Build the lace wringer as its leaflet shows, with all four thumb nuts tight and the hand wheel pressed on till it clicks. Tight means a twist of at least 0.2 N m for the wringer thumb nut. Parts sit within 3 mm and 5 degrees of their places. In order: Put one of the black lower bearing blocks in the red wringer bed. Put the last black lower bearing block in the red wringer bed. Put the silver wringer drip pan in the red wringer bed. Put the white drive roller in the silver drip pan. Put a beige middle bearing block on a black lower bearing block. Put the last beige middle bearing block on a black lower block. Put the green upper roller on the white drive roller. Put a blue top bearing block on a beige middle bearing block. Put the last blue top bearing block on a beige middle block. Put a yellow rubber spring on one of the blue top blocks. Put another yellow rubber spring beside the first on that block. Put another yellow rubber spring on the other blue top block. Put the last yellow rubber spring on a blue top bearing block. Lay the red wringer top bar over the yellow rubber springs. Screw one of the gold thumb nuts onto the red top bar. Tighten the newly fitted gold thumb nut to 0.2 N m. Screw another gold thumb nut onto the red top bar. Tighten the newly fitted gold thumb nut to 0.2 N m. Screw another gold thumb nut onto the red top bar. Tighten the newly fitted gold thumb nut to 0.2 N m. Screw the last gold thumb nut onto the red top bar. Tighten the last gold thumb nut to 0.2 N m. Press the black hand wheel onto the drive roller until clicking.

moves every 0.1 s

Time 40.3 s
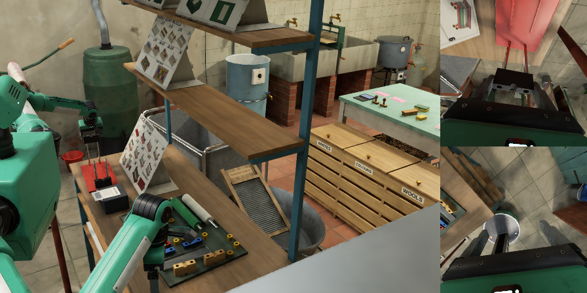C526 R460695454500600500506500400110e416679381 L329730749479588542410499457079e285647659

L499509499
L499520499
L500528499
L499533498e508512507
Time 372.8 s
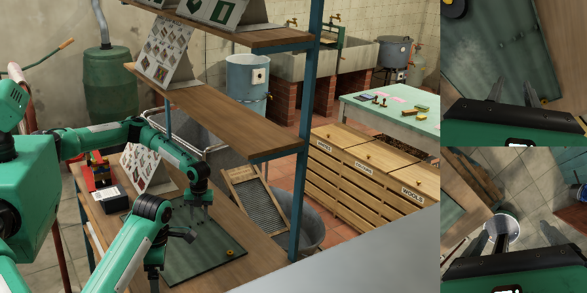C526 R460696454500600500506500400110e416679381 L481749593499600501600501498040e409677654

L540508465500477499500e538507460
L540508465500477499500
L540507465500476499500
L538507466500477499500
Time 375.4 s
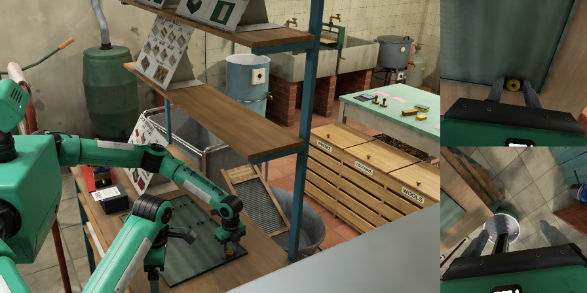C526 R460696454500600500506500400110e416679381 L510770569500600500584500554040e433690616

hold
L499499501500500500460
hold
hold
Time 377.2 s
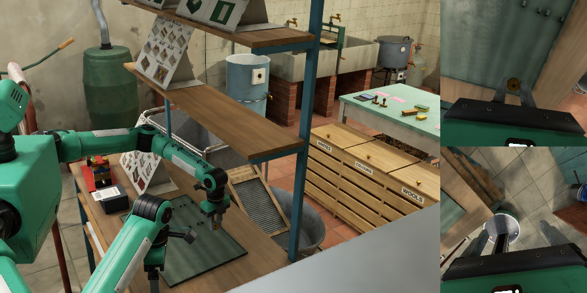C526 R460696454500600500506500400110e416680381 L495748582500600500576500565026e422679640

L481495516500496500500e475559508
L477496522500494500500e470564505
L476495525500493500500e470555503
L472494527501493500500e469549501
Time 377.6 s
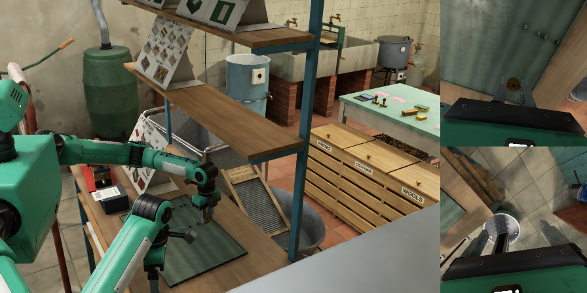C526 R460696454500600500506500400110e416679381 L486746591501600499571500571026e409704643

L466493532501491500500e464548499
L460492537500490501500e460545499
L459493538500490501500e461537500
L467495532501492500500e470523502
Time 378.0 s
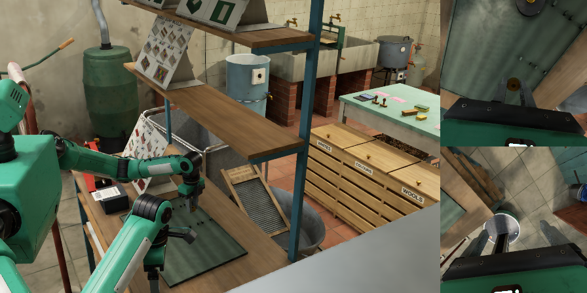C526 R460696454500600500506500400110e416679381 L470743606501600499560500580026e391722645

L483498517501496501500
hold
hold
hold
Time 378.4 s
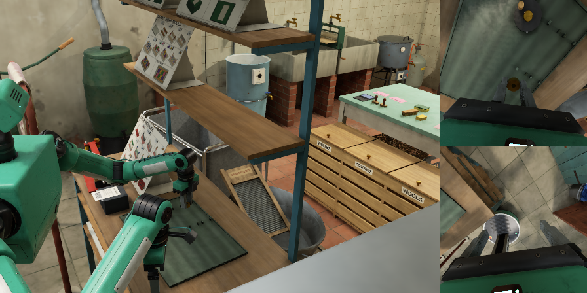C526 R460696454500600500506500400110e416679381 L466743610500600500557500582026e388725645

hold
hold
R498498500
R499496500e501497501 L499499499500499500500e500500497
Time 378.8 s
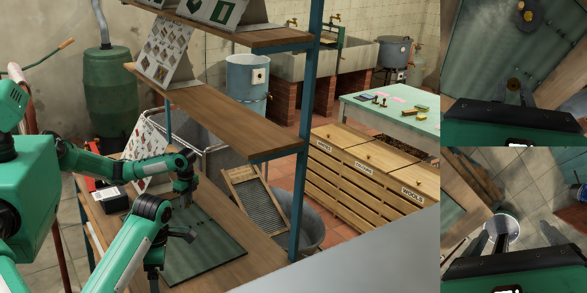C526 R459695454500600500506500400110e416679381 L466743610500600500557500582026e388725645

R499493500e501494501 Le499498496
R499491500e501492501 L498499499e498494498
R498489500e501490501 Le498492499
R499487500e501488501 Le497491498
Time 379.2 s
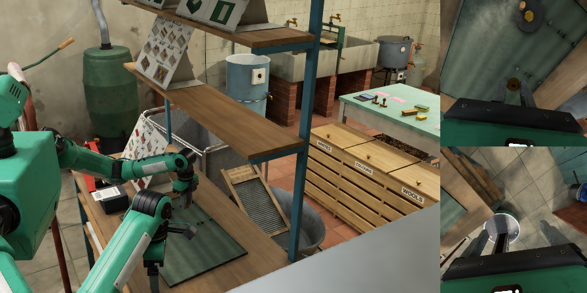C526 R460692454500600500506500400110e416676381 L465742610500600500556500583026e386722645

R499485500e501486501 Le496490498
R499483500e501484501 Le496488498
R498481500e501482501 Le496487498
R498480500e501481501 Le496486497
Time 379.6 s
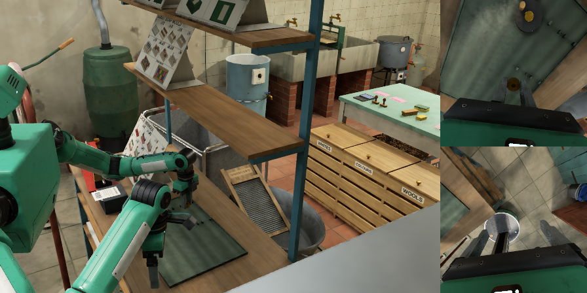C526 R460684454500600500506500400110e416668381 L466742610500600500556500583026e384717644

R499479500e501481501 Le496485497
R499478500e501480501 Le496485497
R499478500e502480501 Le496485497
R499478500e502480501 Le496485497
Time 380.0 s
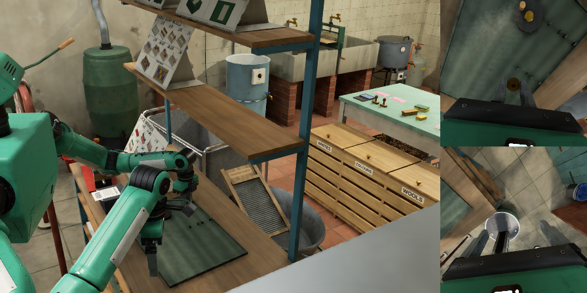C526 R460675454500600500506500400110e416659381 L465743610500600500557500582026e381711643

R499478500e501481501 Le497485496
R498479500e501481501 Le497485496
R498480500e501481501 Le497485496
R499481500e501481501 Le498485496
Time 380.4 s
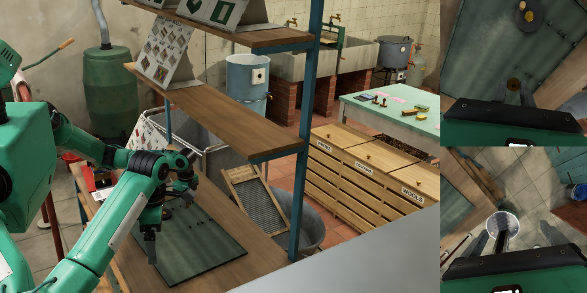C526 R460666454500600500506500400110e416650381 L465743610500600500557500582026e379704642

R499482500e501481501 Le498485496
R499483500e500484501 Le499486496
R498485500e501487501 L499498499e499489497
R498488500e501489501 Le500491497
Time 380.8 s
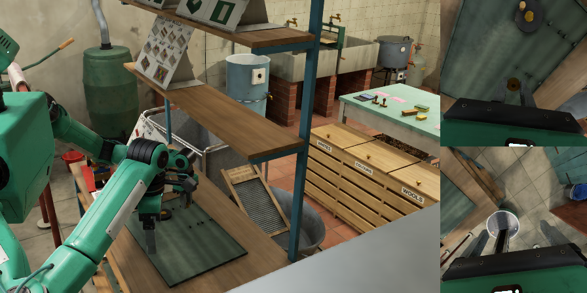C526 R460659454500600500506500400110e416643381 L466743610500600500556500583026e378698641

R499490500e501491501 Le500493497
R499492500e502494502
R498495500e501497501
hold
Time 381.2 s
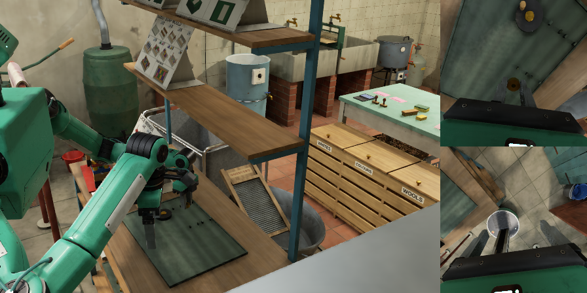C526 R460656454500600500506500400110e416640381 L466743610500600500557500582026e378695640

hold
hold
L482494516500495500500
L464491532500491500500
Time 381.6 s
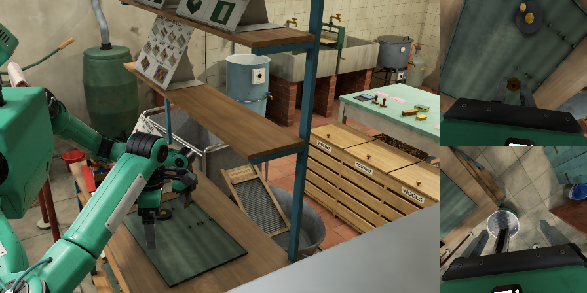C526 R460656454500600500506500400110e416639381 L463742612500600500554500584026e374695642

L458491538500490500500
L458491539500490500500e458494519
L459491538500489500500e456501509
L460491536500489501500e457503503
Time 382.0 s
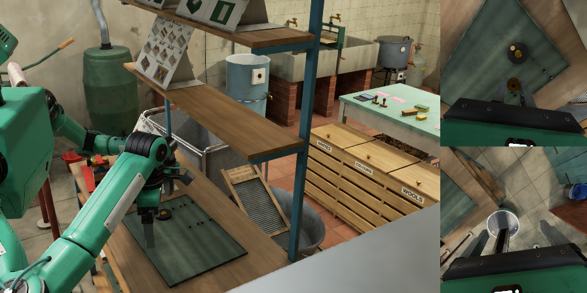C526 R459655454500600500506500400110e416640381 L444738629501600500540500592026e354692651

L461491536500490501500e459500503
L460491537500490501500e459497503
L459492537501489501500e459494503
L459492537501489500500e461492502
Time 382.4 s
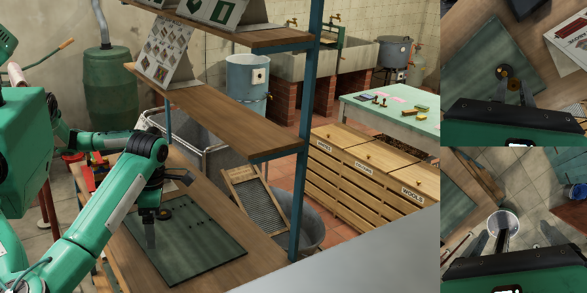C526 R460656454500600500506500400110e416640381 L427734645500600500525500597026e334691652

R499499499 L459491537500490500500e462491501
L460491536500490501500
L460492537500489501500
L459492537500489501500
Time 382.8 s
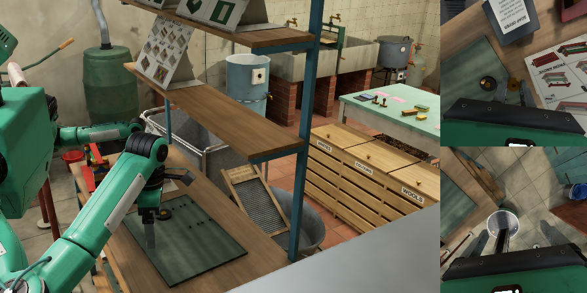C526 R460656454500600500506500400110e416640381 L409731662501600499509501600026e317687652

L459492536501490501500
L459493536501490500500
L459494537500489500500e475494492
L459495537500489501500e478493493
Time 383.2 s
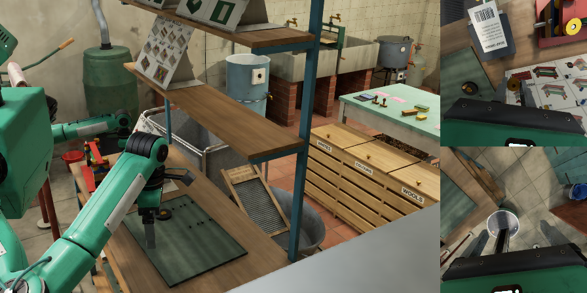C526 R460656454500600500506500400110e416640381 L394728676501600500495500600026e303684648

L460497537500490501500e481494493
L460498537501490500500e483495493
L459499537501489500500
L459500536500489501500
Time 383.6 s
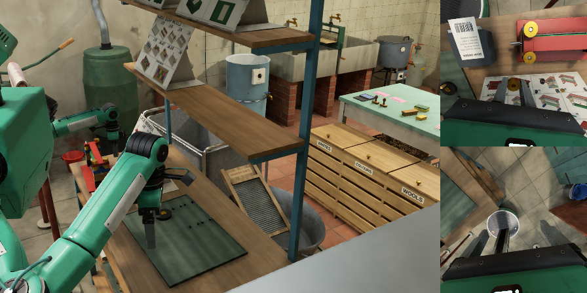C526 R460656454500600500506500400110e416640381 L374727695501600500477500597025e295682644

L458500536500489501500
L459501536501490500500
L459501537501490500500e493492501
L459501537500489501500e496490505
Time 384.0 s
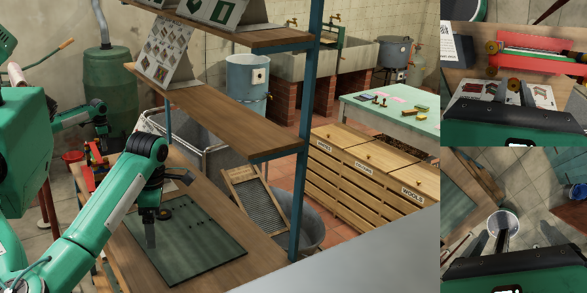C526 R460655454500600500506500400110e416640381 L356727712501600500462500592025e292680643

L459501536500489501500e499492506
L459501536501490500500e500493507
L459500537501490500500e502491509
L459500536501489500500e505489513
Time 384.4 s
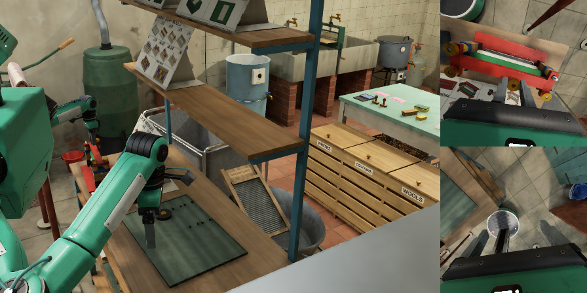C526 R460656454500600500506500400110e416640381 L338727728501600500447501585025e292676647

L461501535501490501500
L463501533501491501500
L471500525500493500500
L480500516500495500500
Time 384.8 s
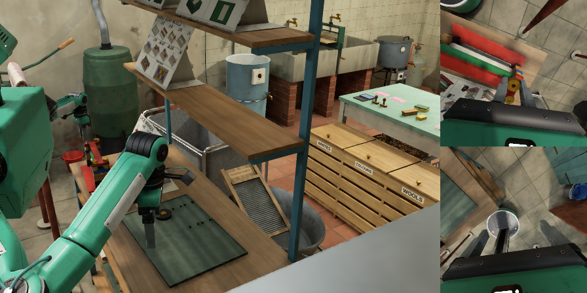C526 R460655454500600500506500400110e416640381 L324728741501600500437501578025e295671653

L490499507501497501500
L497499501
hold
hold
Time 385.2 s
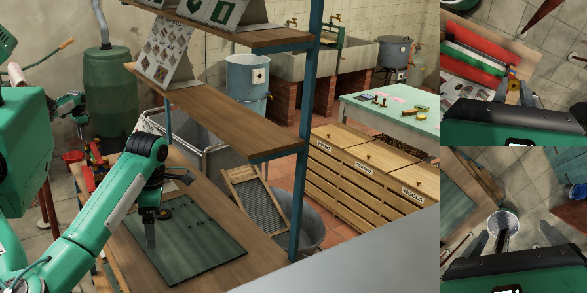C526 R460656454500600500506500400110e416640381 L320728745500600500434500575025e296670654

L499499499
hold
L499499498
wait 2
L499498498
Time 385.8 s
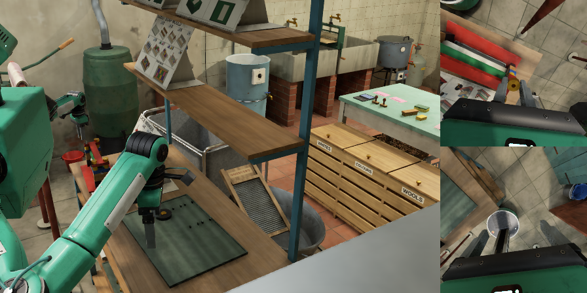C526 R460655454500600500506500400110e416640381 L320728744500600500434500575025e296670654

hold
hold
L500499500
L502500501
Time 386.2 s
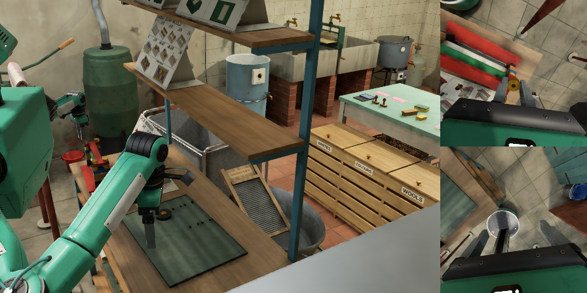C526 R460655454500600500506500400110e416640381 L320728744500600500434500575025e296670654

L503501501
L504501501
L504501501
L504501501
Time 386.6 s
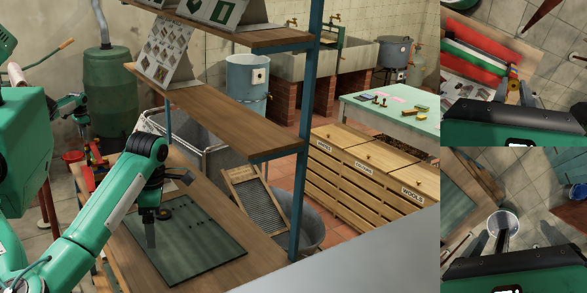C526 R460655454500600500506500400110e416640381 L322729745500600500434500575025e298670655

L503502500
L503502500
L502502500
L500503500
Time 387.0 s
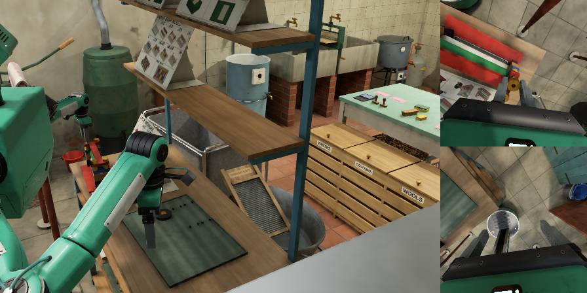C526 R460655454500600500506500400110e416640381 L324731746500600500434500575025e300671656

L499504499
L499504499
L499504499
L499505499
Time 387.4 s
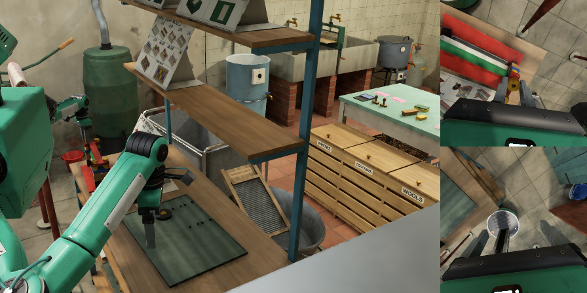C526 R460655454500600500506500400110e416640381 L324733746500600500434500575025e301671656

L499504499
L499504499
L499503499
L499499499
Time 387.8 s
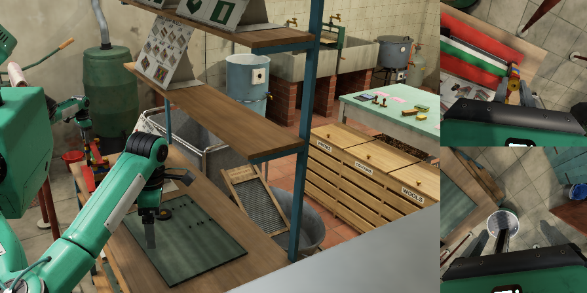C526 R460656454500600500506500400110e416640381 L324734746500600500434500575025e301672656

hold
hold
hold
hold
hold
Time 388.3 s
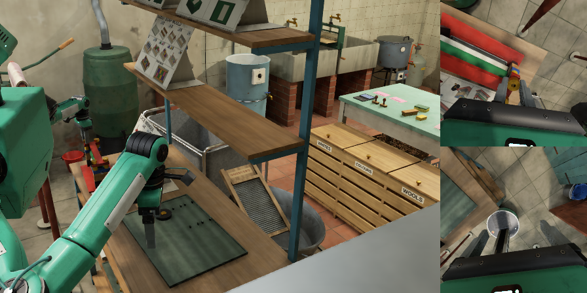C526 R460655454500600500506500400110e416640381 L324734746500600500434500575024e301672656

L499500499500521500500
L499500499500543500500
L499500499500550499500
L499500499500550499500
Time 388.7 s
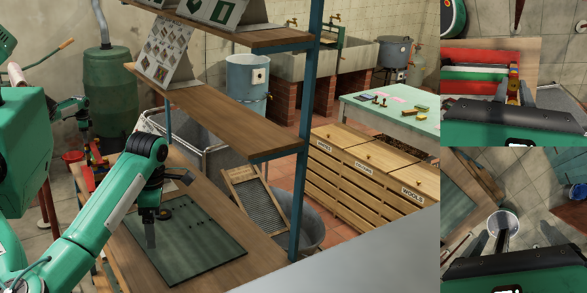C526 R460655454500600500506500400110e416640381 L324734746500600500471500596024e300669656

L499500499500550500500
L499500499500550500500e496489504
L499500498500550500500
L499500498500550500500
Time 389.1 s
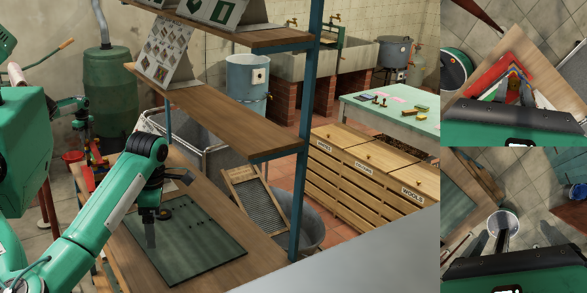C526 R460655454500600500506500400110e416639381 L324734746500600501554499584024e298665657

L499500498499550500500
L499500498499550500500
L499500498500550500500
L499500498500550500500
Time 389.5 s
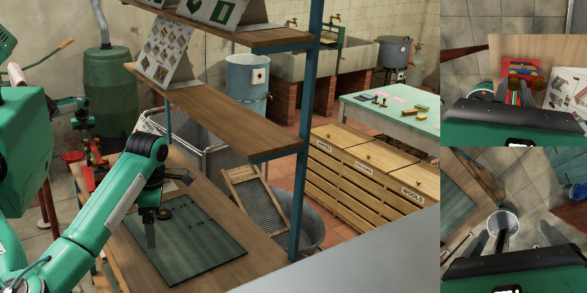C526 R460656454500600500506500400110e416639381 L324734746500600501597500523024e296663658

L499500498499550500500
L499500498499550500500e502501501
L499500498500550500500
L498500498500550500500
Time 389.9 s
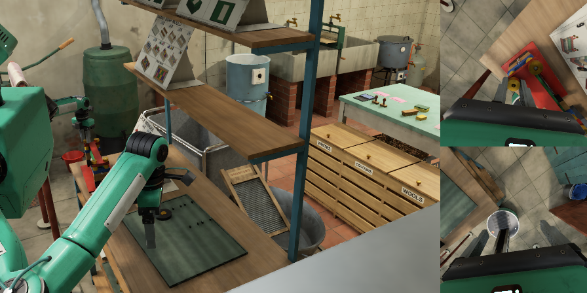C526 R460656454500600500506500400110e416640381 L324735746500600501586500449024e296662658

L498500498499551500500
L498500498500551500500e502504500
L498500498500550500500
L498500498499549500500
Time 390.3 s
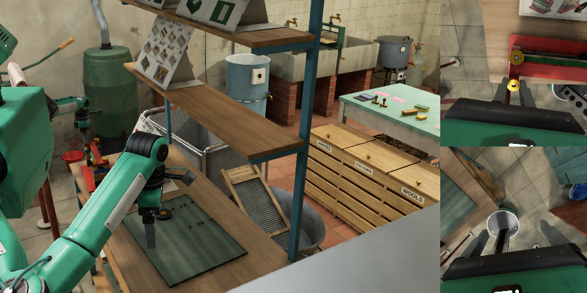C526 R460655454500600500506500400110e416639381 L324735746500600501534500406024e296662658

L498500498500550500500e501501501
L498500498500550500500e502505500
L498500499500550500500
L498500499500550500500
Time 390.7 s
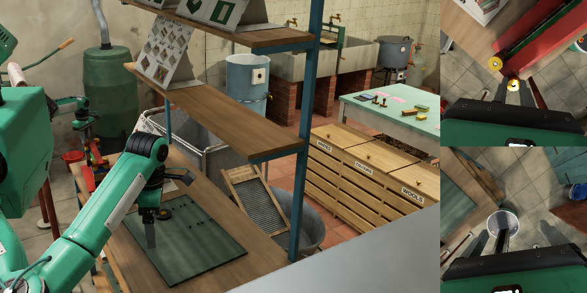C526 R460656454500600500506500400110e416640381 L324735746500600500451501413024e296662658

L498500499500550500500e501500501
L498500499500550500500e502504499
L498500499500550500500
L498500499500546500500
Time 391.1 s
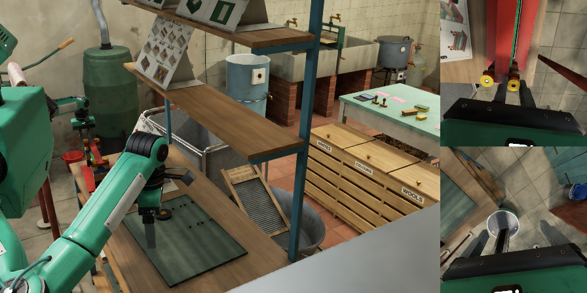C526 R460655454500600500506500400110e416639381 L324735746500600500404500472024e296661659

L498500499500529500500
hold
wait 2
L499499499500500500500
hold
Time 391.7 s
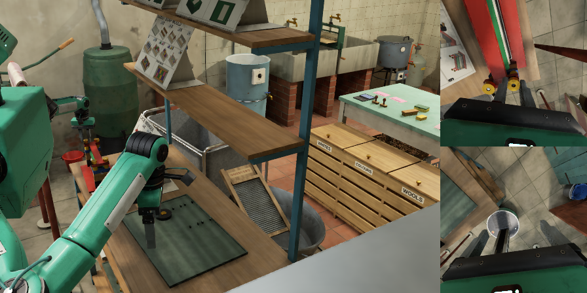C526 R460656454500600500506500400110e416639381 L324735746500600500400500498024e296660659

hold
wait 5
L499500499500494500515
L498500499500485500510
L499500499500469500500
